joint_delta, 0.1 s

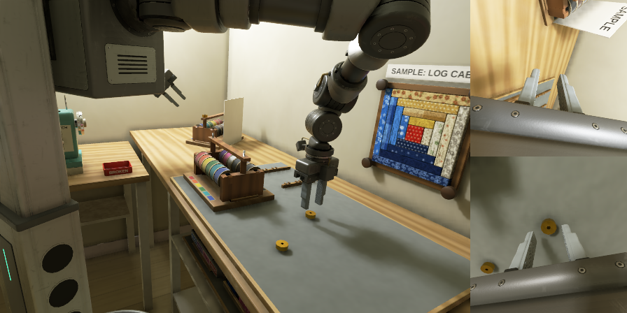R joints 86 70 -125 111 -54 -14 -120, 358 -476 862, 0 0 -100, 92 -40 0, 42. L joints 82 48 -92 131 -52 -42 37, 525 174 1048, 61 -36 -71, 62 -34 71, 30. Torso joints 828. Base. Camera -342 -692 1206, 79 53 -31, 57 -82 4

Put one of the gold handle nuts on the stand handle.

R477496512489509496494500 L503500500501497502503500 T498 B500500500
